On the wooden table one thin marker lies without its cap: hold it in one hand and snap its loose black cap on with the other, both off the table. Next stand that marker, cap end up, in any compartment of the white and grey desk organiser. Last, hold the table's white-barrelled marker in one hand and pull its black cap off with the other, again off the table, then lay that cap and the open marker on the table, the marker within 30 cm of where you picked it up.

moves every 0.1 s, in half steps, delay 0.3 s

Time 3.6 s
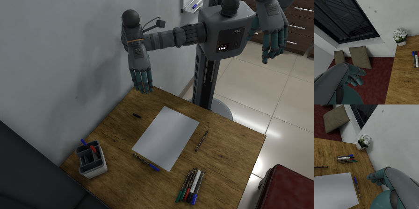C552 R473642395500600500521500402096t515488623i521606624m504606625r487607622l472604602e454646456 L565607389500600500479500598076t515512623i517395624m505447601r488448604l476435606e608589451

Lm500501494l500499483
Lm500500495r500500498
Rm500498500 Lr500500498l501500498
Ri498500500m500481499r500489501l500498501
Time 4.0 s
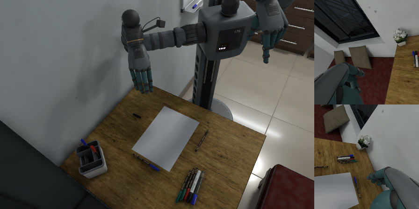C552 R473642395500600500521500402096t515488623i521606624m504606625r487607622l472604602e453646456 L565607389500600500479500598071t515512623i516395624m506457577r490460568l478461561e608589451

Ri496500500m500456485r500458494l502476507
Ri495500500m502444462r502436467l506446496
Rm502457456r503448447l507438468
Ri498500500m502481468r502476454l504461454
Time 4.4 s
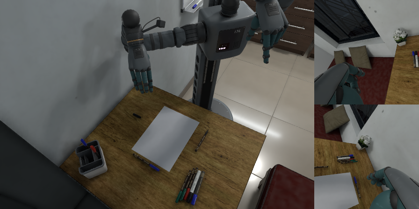C552 R473642395500600500521500402092t515488623i519606624m504585623r487592623l472598605e453646456 L565607389500600500479500598072t515512623i516395624m506456574r490460566l479461560e608589451

Rm501495486r501496475l502487462
Rm500499494r500500493l500501483
Ri499499500m500500495r500500497l501500495
R501504497t500506501i499494501l501500498 L500504500t500494501i499505501
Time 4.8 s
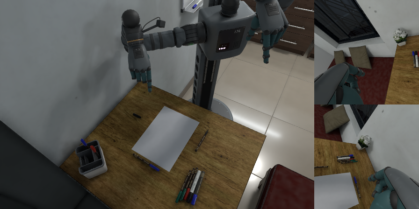C552 R473642395500600500521500402071t515488623i516605624m506544579r490540570l478539566e454646456 L565607389500600500479500598072t515512623i516395624m506456574r490460566l479461560e608589451

R497508492t500511501i500489501r500500499 L494510494t500489501i499511501
R497508492t500512501i500486499l500500499 L494510494t500488501i500511501
R498504497t500511499i500487493 Lt500489499i500512496
R501500502t500510494i500487486 Lt500490494i500513488
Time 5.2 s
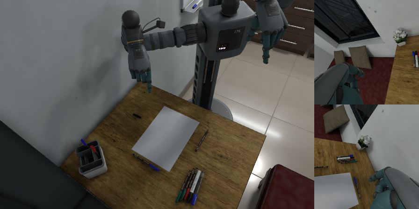C552 R472643394500600500521500402063t515493624i515599625m506544574r490540567l479539560e453646456 L564608388500600500479500598063t515507624i515400625m506456574r490460566l479461560e607590450

Rt500512486i501488484 Lt500488487i501514483
Rt500511484i501490489 Lt500489484i501511487
Rt501510488i502490496 Lt501490487i502510493
Rt501511494i501490500 Lt501489493i501510498
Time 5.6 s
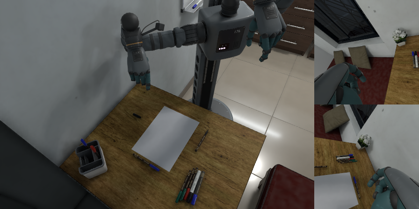C552 R472644394500600500521500402038t515509619i515580612m506544574r490540566l479539560e453646456 L564609388500600500479500598039t515492619i515419614m506456574r490460566l479461560e607590450

R503496505t501510498i501493500 L503500505t501490498i501511500
Rt501511499i500495500 Lt501489499i500505500
Rt500499499i500498499r500500499 Lt501494500i500502500
Rt500499499i501496498m500500498r500501498l500500498 Lt500502500i501502499m500500499r500499499l500500499
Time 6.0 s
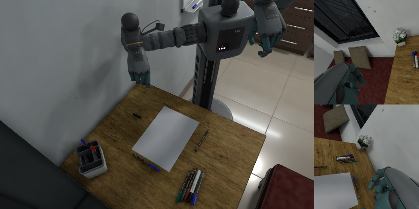C552 R472644394500600500521500402019t517522607i517568608m506544574r490540566l479539560e453646456 L564609388500600500479500598019t517478606i517431608m506456574r490460566l479461560e607590450

Rt500498500i500498500m501500500r500501500l501500500 Lt499506500i500502500m501500500r500499500
Rt500502500m500500501 Lt499500500m500500501
R501500502t501504500m500500501r500500501l500500501 Lt501497500m500500501
R502502499499498503500t501505500 Lt501496500
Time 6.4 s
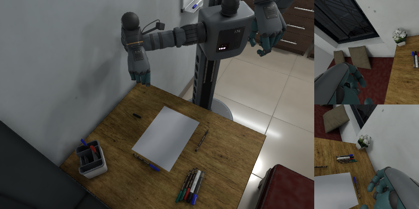C552 R472644394500600500521500402015t517524606i518565607m506543573r490541565l479539559e453646456 L564609388500600500479500598016t517477606i518435608m506457574r490460566l479461559e608590450

R501506494500496507500t500502500i500497499 Lt500499500i500502500
R501510490502494513500t500504498i501494497m500500497r500500497l500501498 Lt500497498i501505498m500500498r500500499
R499516484502490518500t500499500i500499500m500500501r500499500l501500500 Lt500498500i500501500m500500499r500501500l500500501
R498520479503488522500t500501501i500502501m500500501 Lt500498499i500501499l500500501
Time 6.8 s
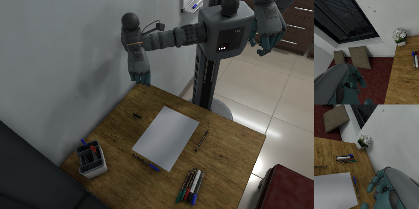C552 R472644393498600500522501403011t518528606i517565608m506543574r490540566l478539560e454646456 L564609388500600500479500598012t517473607i517435608m506457575r490459566l479461559e608590450

R496524476503486527500t500500501r500500502 Lt500499501i499498501m500500501r500500501
R494528473505482533500
R492532469505476540500
R489534466507472543500 Li500499500
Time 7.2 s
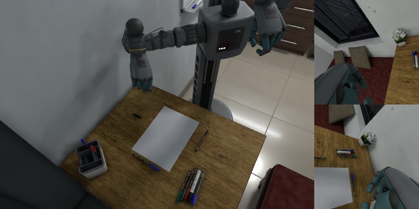C552 R470649388481598502530508405009t517529607i518564608m506543574r490540566l479539560e454644453 L564609388500600500479500598009t517471606i518437607m506457573r490460566l479461560e608590450

R488536465509470547500
R486538464511466553500
R486536464512462557500e508484480 Le497502499
R483534463516458559500e510480479
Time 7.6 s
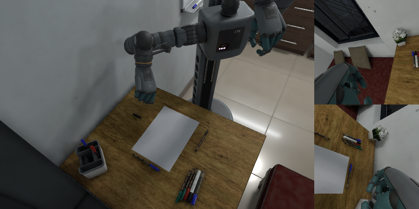C552 R466657379446584500545529416009t517530606i518564608m506543574r490540566l479539560e455642449 L564609388500600500479500598009t517470607i518435608m506457574r490460566l479461560e608590450

R479532461518452567500e510480479
R480534463523448571500e512482478
R483528463528446570500e512482478
R484524465532446573500e513482477
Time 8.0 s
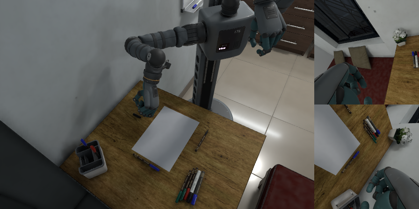C552 R461663370418556488549558434009t517530606i518564608m506543574r490540566l479539560e457638444 L564609388500600500479500598009t517470607i518435608m506457574r490460566l479461560e608590450

R487522466536444575500e513480479
R491518465538440575500e514480481
R496520469542440578500e516478480
R498522472546442580500e516478480
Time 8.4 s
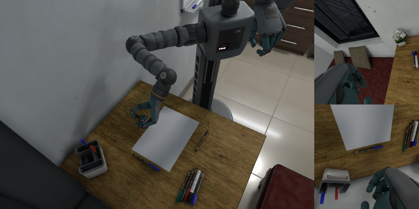C552 R457668359412507454521594475009t517530606i518564608m506543574r490540566l479539560e460634439 L564609388500600500479500598009t517470607i518435608m506457574r490460566l479461560e607590450

R503524476549442580500e515478483
R507526481551442579500e516478484
R506530487552444578500e516478487
R506534494554448577500
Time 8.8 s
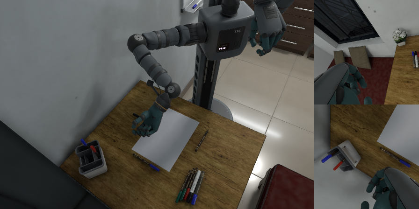C552 R458672351445485418464593507009t517530606i518565608m506543574r490540566l479539560e463629436 L564609388500600500479500598009t517470607i518435608m506457574r490460566l479461560e608590450

R504538502554450574500
R502540511554452574500
R498542518552456571500e517480489
R492542524552460567500e513484491
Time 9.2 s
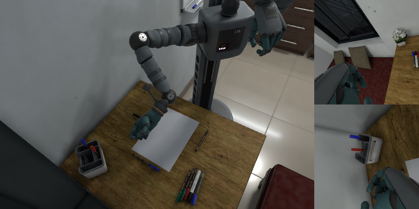C552 R460681349488504401415551512009t517530606i518565608m506543574r490540566l479539560e466624433 L564609388500600500479500598009t517470607i518435608m506457574r490460566l479461560e607590450

R487540531549462563500e513484494
R484538534547464560500e513484494
R481534537546468554500e513484494
R478530539542472549500e513486494
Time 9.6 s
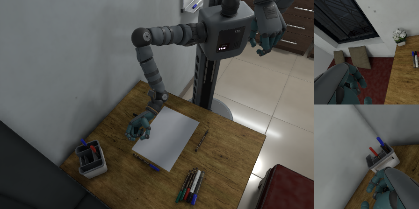C552 R459691354506536407400506496009t517530606i518565608m506543574r490540566l479539560e470619432 L564609388500600500479500598009t517470607i518435608m506457574r490460566l479461560e607590450

R477526542536474543500e511488495
R478520539533478538500e509490496
R478516536529482533500e508490497
R482512531525484527500e506494498
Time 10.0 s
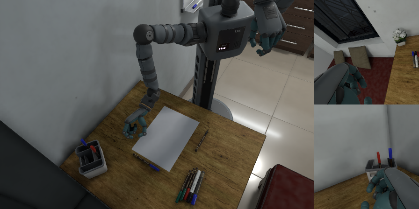C552 R454699363506566425408474470009t517530606i518565608m506543574r490540566l479539560e472616431 L564609388500600500479500598009t517470607i518435608m506457574r490460566l479461560e608590450

R484510527519488521500e506494498
R488504522513492516500e504496499
R493502514509494511500e502498499
R498500508
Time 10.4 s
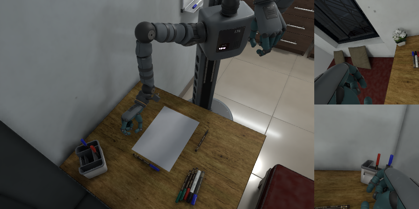C552 R449703370498581441421463452009t517530606i518565608m506543574r490540566l479539560e474614431 L564609388500600500479500598009t517470607i518435608m506457574r490460566l479461560e608590450

hold
R501498502500500500500
R501498502
hold
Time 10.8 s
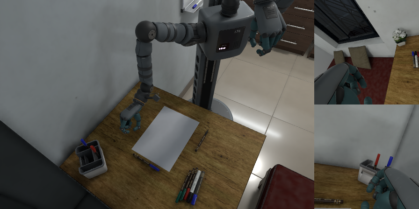C552 R448704372496583444423462449009t517530606i518565608m506543574r490540566l479539560e474613431 L564609388500600500479500598009t517470607i518435608m506457574r490460566l479461560e607590450

hold
L501502502499498503500
L499506498500496507500
L497510495501492509500
L494514492502488513500
L489518488503484519500
